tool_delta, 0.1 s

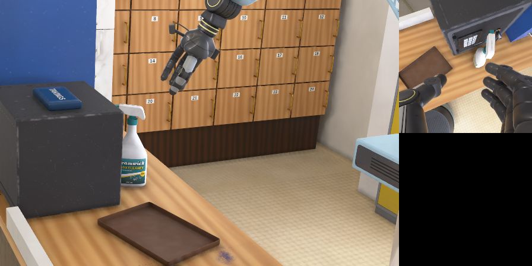R -34 515 1921, -45 89 -2, -6 -1 100, 72, tips 0 -50 176, 30 46 178, 0 46 178, -30 46 178. Camera 888, 3 33 94, 100 -8 0

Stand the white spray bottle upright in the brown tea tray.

R513543523499509502501t500500500i500500500m500500500r500500500
